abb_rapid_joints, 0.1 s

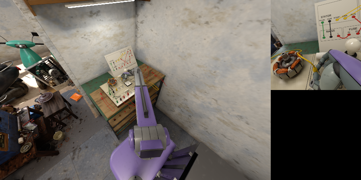R joints 39 79 220 54 -73 -24, 709 -291 929, 4 73 -68, 98 -17 -12, 0, tips 17 38 103, 19 59 105, 7 32 70, -8 29 64, -17 31 56. Torso joints 697. Base. Head -42 50. Camera 14 118 1673, 48 -43 -76, -67 -74 0
MoveAbsJ [38.6,79.4,220.0,53.6,-72.8,-23.9], vmax, fine, tool0;
g_MoveTo 0.0;
Set_thumb [17.2,37.7,103.5];
Set_index [18.6,59.2,104.6];
Set_middle [6.7,31.9,69.6];
Set_ring [-8.2,28.7,64.2];
Set_little [-17.1,31.5,56.1];
Set_torso [696.8];
Set_base [0.0,0.0,0.0];
Set_head [-42.0,49.6];

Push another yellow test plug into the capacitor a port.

MoveAbsJ [38.6,79.2,221.1,53.6,-72.8,-24.0], vmax, fine, tool0;
Set_thumb [18.2,43.9,100.2];
Set_index [19.4,53.8,101.9];
Set_middle [6.6,31.6,69.5];
Set_ring [-8.5,29.0,62.8];
Set_little [-16.6,31.5,57.0];
Set_base [0.0,0.1,0.0];
